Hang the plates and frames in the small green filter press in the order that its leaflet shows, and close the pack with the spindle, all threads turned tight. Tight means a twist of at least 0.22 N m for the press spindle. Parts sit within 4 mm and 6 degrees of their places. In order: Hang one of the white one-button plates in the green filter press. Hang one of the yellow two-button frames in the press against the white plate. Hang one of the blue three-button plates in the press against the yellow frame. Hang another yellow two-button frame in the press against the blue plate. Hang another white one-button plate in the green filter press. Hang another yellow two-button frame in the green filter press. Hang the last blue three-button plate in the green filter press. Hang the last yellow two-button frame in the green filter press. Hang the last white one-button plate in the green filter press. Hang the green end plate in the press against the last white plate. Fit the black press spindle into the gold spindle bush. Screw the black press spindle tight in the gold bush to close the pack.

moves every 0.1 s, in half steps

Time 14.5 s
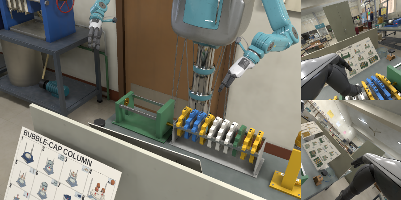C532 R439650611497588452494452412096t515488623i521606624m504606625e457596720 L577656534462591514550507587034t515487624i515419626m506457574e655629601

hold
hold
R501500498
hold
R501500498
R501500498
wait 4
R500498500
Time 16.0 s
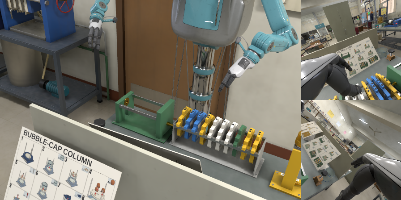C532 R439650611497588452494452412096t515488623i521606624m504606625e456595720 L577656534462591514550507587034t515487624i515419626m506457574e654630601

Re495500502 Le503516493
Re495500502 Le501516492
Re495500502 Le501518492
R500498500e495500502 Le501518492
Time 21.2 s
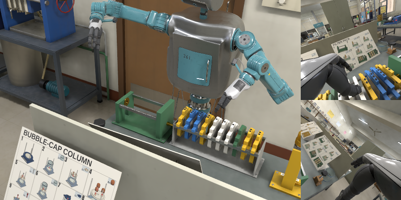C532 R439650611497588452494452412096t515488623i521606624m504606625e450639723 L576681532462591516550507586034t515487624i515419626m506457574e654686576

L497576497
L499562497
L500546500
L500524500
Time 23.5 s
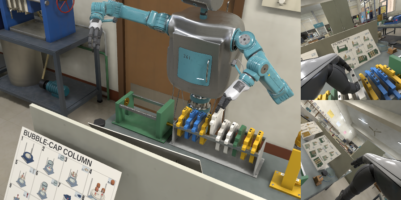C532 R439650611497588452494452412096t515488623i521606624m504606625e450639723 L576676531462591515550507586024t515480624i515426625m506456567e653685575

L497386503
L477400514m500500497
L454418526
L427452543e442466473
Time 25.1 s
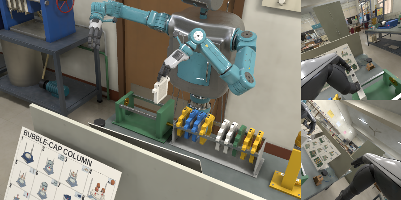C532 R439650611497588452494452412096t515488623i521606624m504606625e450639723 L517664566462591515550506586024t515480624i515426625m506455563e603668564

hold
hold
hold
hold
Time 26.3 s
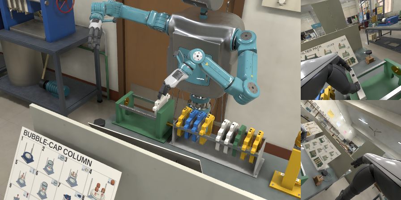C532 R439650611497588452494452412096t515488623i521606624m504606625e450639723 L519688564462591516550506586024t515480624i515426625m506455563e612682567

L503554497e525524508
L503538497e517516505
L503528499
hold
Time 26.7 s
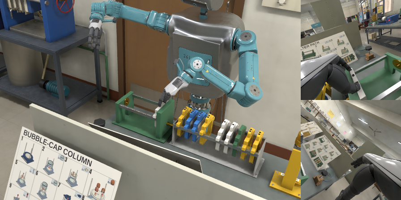C532 R439650611497588452494452412096t515488623i521606624m504606625e450639723 L519696564462591515550507586024t515480624i515426625m506455563e616686569

L502502501
hold
L500500500
L500502500t500491498i501509498
Lt500497500i501503500
L500500500498500499500t500501500i500499500
Lt500501500i500499500
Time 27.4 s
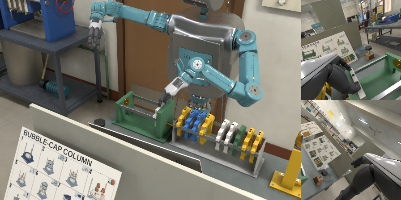C532 R439650611497588452494452412096t515488623i521606624m504606625e450639723 L519696564462591515550507586026t515481625i515425626m506455563e616686569

L498500499499500497500t500502500i500498500
Lt500502500i500498500
L500496500t500506500i500495500m500500502
L503482499i500495500m500501506
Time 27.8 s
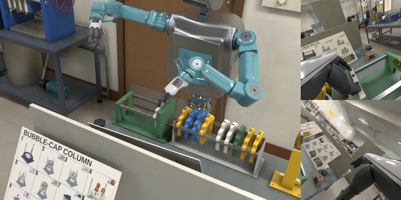C532 R439650611497588452494452412096t515488623i521606624m504606625e450639723 L519695564463592515550507586030t515484625i515423626m506455563e615686568

L511468494t500504500m500502507
L535468480t500501500m500501507
L561476463501500503500m500500505
L579488453503500503500m500499504
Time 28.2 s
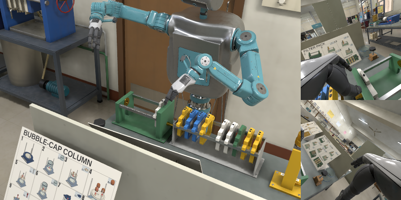C532 R439650611497588452494452412096t515488623i521606624m504606625e450639723 L529689559462591515550507586035t515488624i515419626m506457572e621683567

L581498452503500503500
L574512455501500503500
L562524461501500503500
L541532476
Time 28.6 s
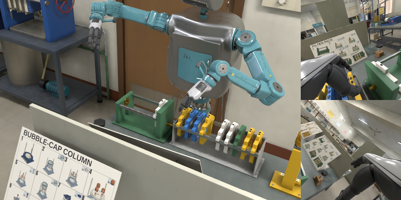C532 R439650611497588452494452412096t515488623i521606624m504606625e450639723 L543692550460590516550507586035t515487624i515419626m506456574e640683569

L517534490
L503522497500500500500
L500508500
hold
hold
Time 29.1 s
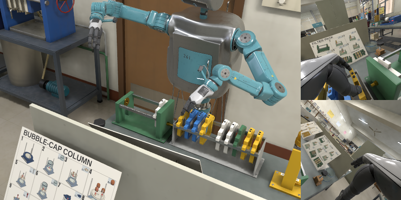C532 R439650611497588452494452412096t515488623i521606624m504606625e450639723 L545696549460590516550507586035t515487625i515419626m506456574e643684571

Lt500495500i500505500
hold
Li500505500
Lt499496500i500506500
Lt499496500i500506500
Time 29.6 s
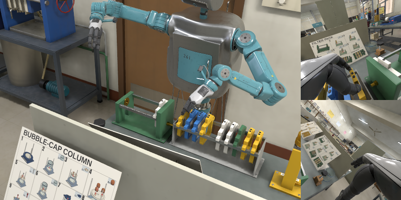C532 R439650611497588452494452412096t515488623i521606624m504606625e450639723 L544696549460590516550507586027t516482625i515425626m506456574e643684571

Lt499496500i500501500
Lt499500500i501502500
Lt500496499i501507499
Lt500492498i501512498m500500497
Lt500488498i501514497
L500486500m500500497e501488494
L500462500t500489499i501511498m500500497
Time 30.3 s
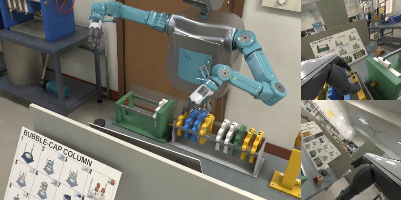C532 R439650611497588452494452412096t515488623i521606624m504606625e450639723 L544695549460590516550507586025t515481624i515428625m506456571e643683570

L500432500t501490499i501509499m500500497
L500404500t501494499i500505499m500500497
R500500500 L494390504t502493499i501507499m500500497
L485388509t501492499i501509499m500500497
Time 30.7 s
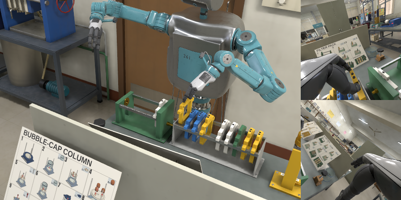C532 R439650611497588452494452412096t515488623i521606624m504606625e450639723 L544677550460590516550507586025t515482624i515427625m506456568e638675565

L468398519t501490498i501510498m500500497
L445412533t500489498i501511498m500500497
L424436546t501488498i502512498m500499498
L412464553t501487498m500499498
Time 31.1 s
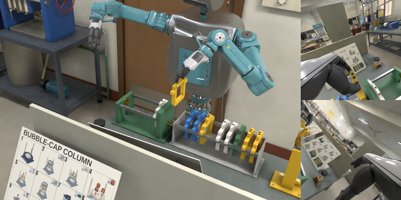C532 R439650611497588452494452412096t515488623i521606624m504606625e450639723 L533658556460590516550507586025t515482624i515428625m506456564e620665561

L409492555
L411518551
L431536540i501512497e449508513
L464544524
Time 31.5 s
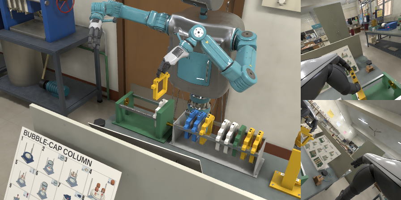C532 R439650611497588452494452412096t515488623i521606624m504606625e450639723 L515661566460590516550507586025t515481624i516427626m506455563e603663563

L488536508
L499518502
L500504500
hold
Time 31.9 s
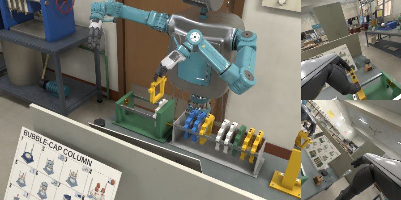C532 R439650611497588452494452412096t515488623i521606624m504606625e450639723 L514665567460590516550507586025t515481624i515428625m506455563e603666563

hold
L503516499
L503536499
L503560497
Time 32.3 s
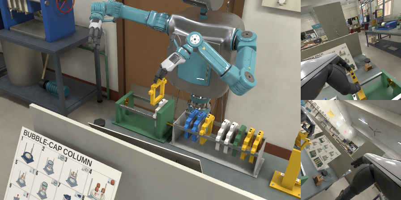C532 R439650611497588452494452412096t515488623i521606624m504606625e450639723 L514669567460590516550507586025t515481624i515428625m506455563e604668564

L504578495
L506586496
L506586496
L506572496
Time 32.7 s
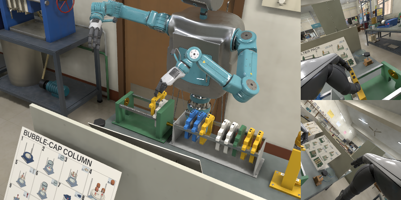C532 R439650611497588452494452412096t515488623i521606624m504606625e450639723 L515686566460590516550507586025t515481624i515428625m506455563e611679566

L505554498e523524508
L503538499e517514505
L503526499
L502514501
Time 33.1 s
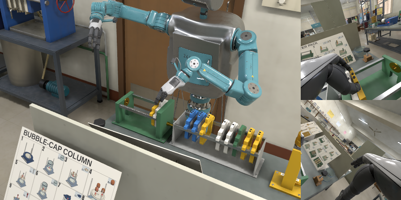C532 R439650611497588452494452412096t515488623i521606624m504606625e450639723 L516696566460590516550507586025t515481624i515428625m506455563e614683568

L500504500
L500502500
hold
Lt501491499i501509499
Lt500497500i500503500
L500502500498500499500t500501500i500499500
Lt500501500i500499500
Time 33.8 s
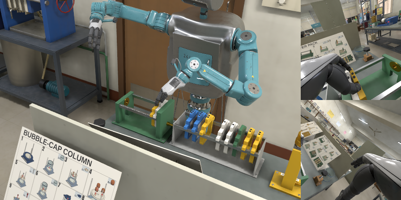C532 R439650611497588452494452412096t515488623i521606624m504606625e450639723 L516696566460590516550507586027t516482624i515426626m506455563e614683568

L498502499499500497500t500502500i500498500
Lt499503500i500498500
L500498500t499506500i500494500m500500502
L503482499t499506500m500501505
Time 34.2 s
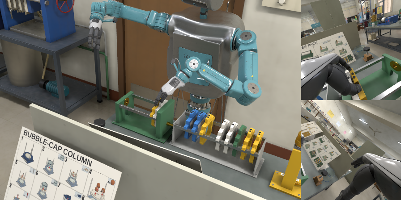C532 R439650611497588452494452412096t515488623i521606624m504606625e450639723 L516696566461591516550507586032t516486624i515422626m506455564e614683567

L511466494t499506500m500502507
L538466477t499501500m500501508
L567476461m500500506
L584488451t500498500m500500504
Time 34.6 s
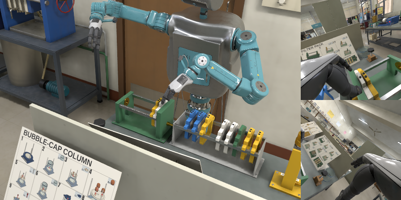C532 R439650611497588452494452412096t515488623i521606624m504606625e450639723 L526689560461591515550507586035t515488624i515419626m506457572e621680566

L587496448m500500502
L587500448e601482504
L585502449
L579510453
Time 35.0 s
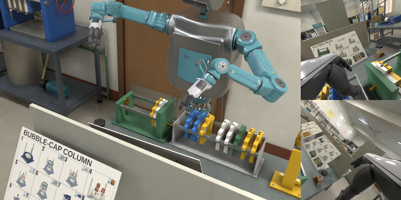C532 R439650611497588452494452412096t515488623i521606624m504606625e450639723 L544690549461591515550507586034t515487624i515419626m506457574e641677567

L569522460502500501500
L543532475
L520534489
L504524495
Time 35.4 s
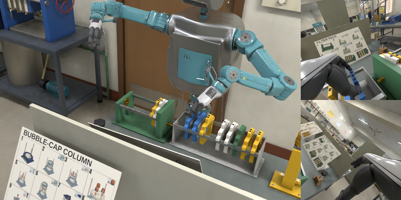C532 R439650611497588452494452412096t515488623i521606624m504606625e450639723 L552696545460590516550507586034t515488624i515419626m506457574e653676571

hold
L500504500
Lt499499500
Lt499497500i500503500
Lt499495500i500505500
Li500505500
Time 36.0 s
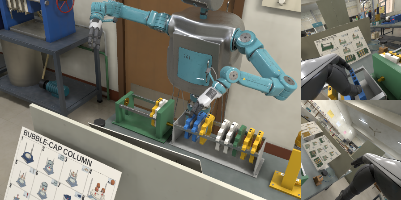C532 R439650611497588452494452412096t515488623i521606624m504606625e450639723 L552696545460590516550507586031t516486624i515423626m506457574e653677571

Li500506500
Lt499496500i500501500
Lt499496500
Lt499496500
Lt499495500
Lt499495500
hold
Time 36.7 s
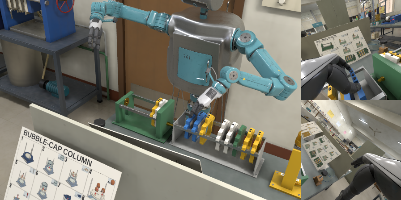C532 R439650611497588452494452412096t515488623i521606624m504606625e450639723 L552696545460590516550507586025t517480624i515424625m506457574e653677571

Lt499498499i501504499
Lt499494499i501508499m500500499
Lt499490498i501512498m500500497
Lt499488498i501513498
L500498500m500500497
L500480500m500500497
L500456500t500488498m500500497
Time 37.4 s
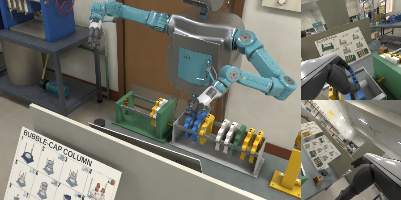C532 R439650611497588452494452412096t515488623i521606624m504606625e450639723 L552694545461590516550506586024t515480624i515426625m506457569e653676571

L500426500t501489498i501510498m500500497
L499404502t502491499i501509499m500500497
L499396502t502489498i501510498m500500497
L497396501t502488498i501512498m500500497
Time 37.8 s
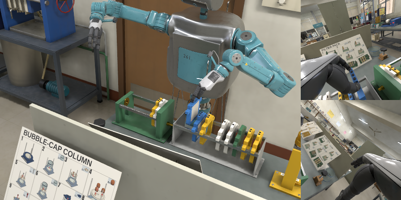C532 R439650611497588452494452412096t515488623i521606624m504606625e450639723 L552674545460590516550507586024t516480624i515426625m506457566e648670567

L483404510
L462416523m500499498e439458474
L436446538
L421474547
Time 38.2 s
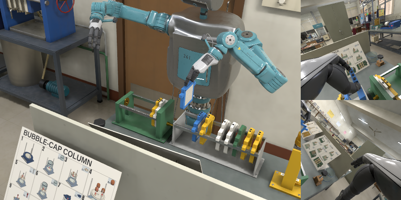C532 R439650611497588452494452412096t515488623i521606624m504606625e450639723 L542659551461590516550507586024t516480624i515426625m506456563e635662561

L413492552
L410498553
L410500553
L413500552499500502500
